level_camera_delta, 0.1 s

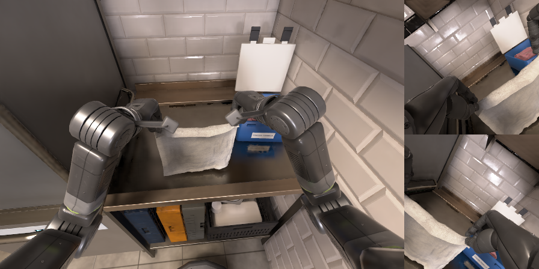R 97 342 392, -15 94 30, -20 -33 92, 0, tips 16 39 125, 22 54 127, 2 48 126, -13 47 121, -28 49 109. L -126 346 368, 8 94 33, -2 33 -94, 0, tips 18 -37 125, 21 -53 126, 8 -50 126, -13 -47 122, -28 -49 110. Base. Head -6 46. Camera 1475, 0 72 70, 100 0 0

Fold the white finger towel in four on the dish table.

R497512518499500499500t504539479i496474488m503490494r500500500l500500500 L498514513499500501500t502462480i497524489m497512493r500500500l500499500 B500500500 E500500
